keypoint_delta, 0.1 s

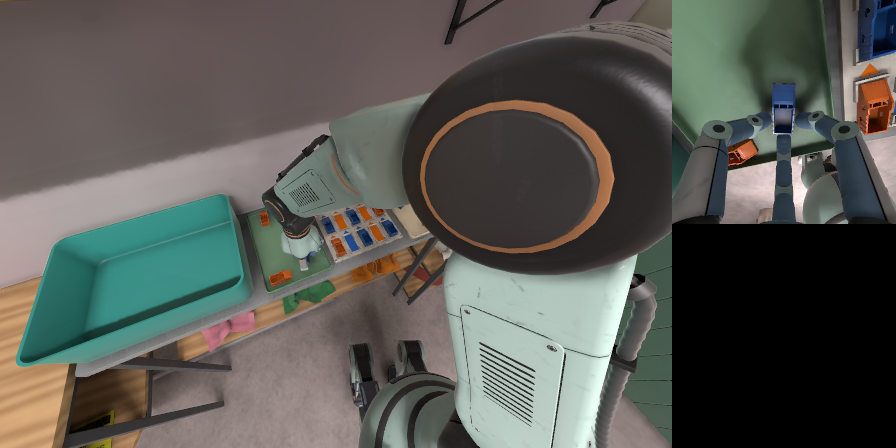R -86 567 272, 0 100 1, 92 0 -38, 26, tips 0 -25 147, 20 12 147, -12 7 147. Camera 592, 0 83 56, 100 0 0

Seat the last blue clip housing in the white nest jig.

R500500500505500498496500502i500500500m505497500
